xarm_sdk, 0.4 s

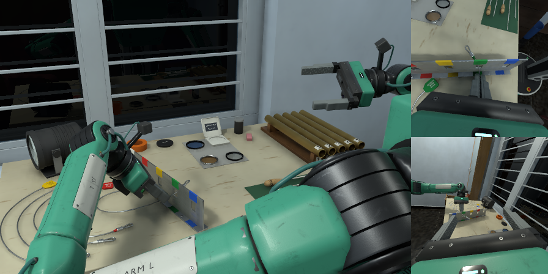R 527 -14 277, 36 93 -7, 86 -30 41, 110. L 560 340 50, 4 -65 -76, -100 -7 0, 2. Camera -188 532 528, 85 -34 -40, -37 -93 0
right.set_servo_cartesian([526.9, -13.9, 276.5, 100.1, -65.6, 149.7])
right.set_gripper_position(850)
left.set_servo_cartesian([559.9, 340.3, 49.8, 179.8, -40.7, -86.1])
left.set_gripper_position(12)

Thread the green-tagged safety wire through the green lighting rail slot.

right.set_servo_cartesian([527.3, -13.9, 276.3, 99.9, -65.6, 149.8])
left.set_servo_cartesian([563.6, 329.4, 45.9, 179.7, -40.8, -81.9])
left.set_gripper_position(0)
